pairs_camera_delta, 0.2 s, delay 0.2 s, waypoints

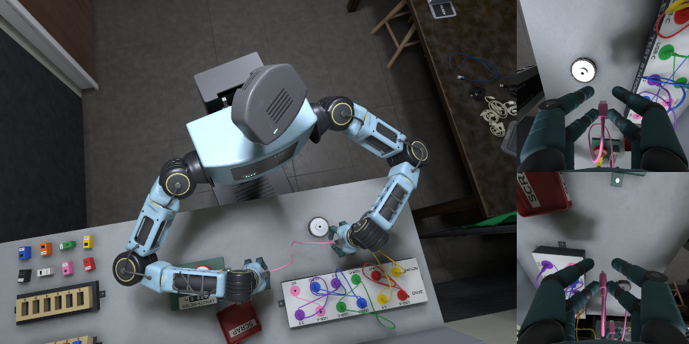R 8 324 987, 25 17 95, -28 -93 25, 23, tips 18 -19 131, 19 19 131, -19 11 130, -19 -11 130. L 259 223 1008, -14 28 95, 28 93 -23, 23, tips 19 20 131, 19 -19 131, -19 -13 131, -19 14 131. Base. Camera 1209, 0 -25 -97

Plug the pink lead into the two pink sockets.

R: position x=+0 y=+0 z=+0 rotation rx=+0.0 ry=+0.2 rz=-0.1 grip=-1 thumb thumb_x=+0 thumb_y=+0 thumb_z=+0 index index_x=+0 index_y=+0 index_z=+0 middle middle_x=+0 middle_y=-16 middle_z=-8 ring ring_x=+0 ring_y=+15 ring_z=-8 | L: position x=+0 y=+0 z=-1 rotation rx=-0.2 ry=+0.1 rz=+0.3 grip=-1 thumb thumb_x=+0 thumb_y=+0 thumb_z=+0 index index_x=+0 index_y=+0 index_z=+0 middle middle_x=+0 middle_y=+17 middle_z=-8 ring ring_x=+0 ring_y=-17 ring_z=-8 | base forward=+14 left=+1 turn_left=-6.2
